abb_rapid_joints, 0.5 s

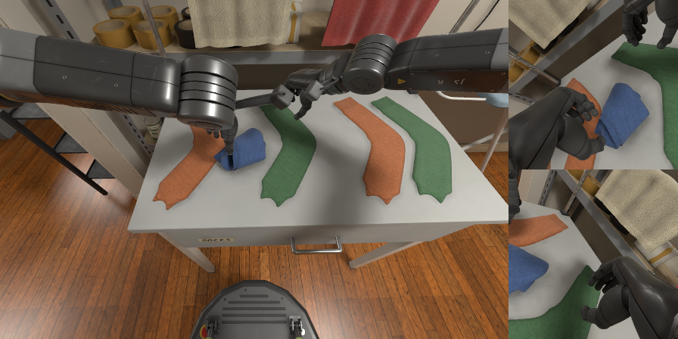R joints 128 38 -126 100 -98 26 -143, 598 -102 902, 15 12 -98, 80 57 19, 36, tips 15 22 125, 21 72 125, 4 73 126, -12 73 122, -27 75 109. L joints 120 27 -102 119 68 -86 103, 474 58 908, 0 0 -100, -99 -16 0, 35, tips 15 -22 124, 21 -72 125, 4 -72 125, -13 -73 121, -28 -75 109. Torso joints 182. Base. Head 0 46. Camera 154 -1 1253, 57 0 -82, 0 -100 0
T_ROB_R: MoveAbsJ [128.0,37.6,-126.0,100.1,-98.0,25.7,-143.1], vmax, fine, tool0;
T_ROB_R: g_MoveTo 35.5;
T_ROB_R: Set_thumb [15.1,21.7,124.5];
T_ROB_R: Set_index [20.9,71.8,125.3];
T_ROB_R: Set_middle [3.7,72.6,125.5];
T_ROB_R: Set_ring [-12.3,72.7,121.5];
T_ROB_R: Set_little [-27.4,75.1,109.4];
T_ROB_L: MoveAbsJ [120.4,26.8,-102.5,119.2,68.2,-85.8,103.1], vmax, fine, tool0;
T_ROB_L: g_MoveTo 35.0;
T_ROB_L: Set_thumb [14.5,-22.2,124.1];
T_ROB_L: Set_index [21.1,-72.4,125.0];
T_ROB_L: Set_middle [4.1,-72.0,124.9];
T_ROB_L: Set_ring [-12.6,-72.7,121.5];
T_ROB_L: Set_little [-27.6,-75.2,108.9];
Set_torso [182.5];
Set_base [0.0,0.0,0.0];
Set_head [-0.1,45.7];

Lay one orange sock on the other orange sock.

T_ROB_R: MoveAbsJ [124.1,23.5,-122.3,83.5,-86.3,33.9,-147.7], vmax, fine, tool0;
T_ROB_R: g_MoveTo 35.9;
T_ROB_R: Set_thumb [15.4,21.7,124.5];
T_ROB_R: Set_index [20.9,72.4,125.9];
T_ROB_R: Set_middle [3.7,72.8,125.6];
T_ROB_R: Set_ring [-12.3,73.0,121.5];
T_ROB_L: MoveAbsJ [121.3,31.3,-102.7,128.6,65.6,-79.1,95.7], vmax, fine, tool0;
T_ROB_L: g_MoveTo 35.5;
T_ROB_L: Set_thumb [14.7,-21.8,124.1];
T_ROB_L: Set_index [21.1,-72.6,124.9];
T_ROB_L: Set_middle [4.1,-72.2,124.9];
T_ROB_L: Set_ring [-12.6,-73.0,121.4];
T_ROB_L: Set_little [-27.5,-75.1,108.9];
Set_torso [181.2];
Set_base [0.2,0.0,0.0];
